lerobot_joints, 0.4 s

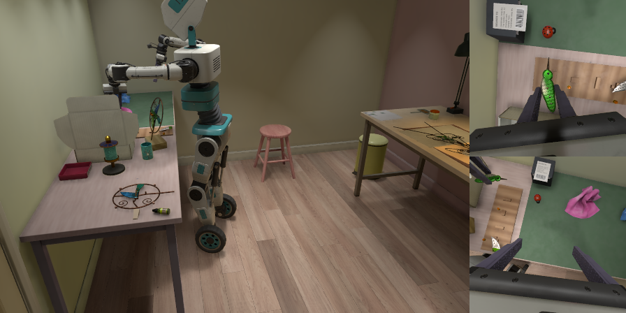R joints 97 68 -78 125 -88 87 -146, 432 -247 1071, 31 14 -94, 41 -91 0, 128. L joints 93 27 -98 85 88 -78 5, 547 115 947, 14 -3 -99, -80 -60 -9, 34. Torso joints 397. Base. Camera -531 1921 1579, 17 -88 -43, -98 -18 -2
{"right_j1.pos": 96.7, "right_j2.pos": 68.0, "right_j3.pos": -77.9, "right_j4.pos": 124.9, "right_j5.pos": -88.5, "right_j6.pos": 86.7, "right_j7.pos": -146.4, "right_grip.pos": 100, "left_j1.pos": 93.1, "left_j2.pos": 27.2, "left_j3.pos": -97.7, "left_j4.pos": 85.1, "left_j5.pos": 87.7, "left_j6.pos": -78.1, "left_j7.pos": 5.0, "left_grip.pos": 26, "t1.pos": 396.7, "forward.pos": 0.0, "left.pos": 0.0, "turn_left.pos": 0.0}

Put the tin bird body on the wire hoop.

{"right_j1.pos": 96.7, "right_j2.pos": 68.0, "right_j3.pos": -78.0, "right_j4.pos": 125.0, "right_j5.pos": -88.6, "right_j6.pos": 86.7, "right_j7.pos": -146.3, "right_grip.pos": 100, "left_j1.pos": 102.7, "left_j2.pos": 45.3, "left_j3.pos": -95.0, "left_j4.pos": 116.8, "left_j5.pos": 66.5, "left_j6.pos": -71.8, "left_j7.pos": 25.4, "left_grip.pos": 23, "t1.pos": 397.2, "forward.pos": -0.1, "left.pos": 0.0, "turn_left.pos": 0.0}
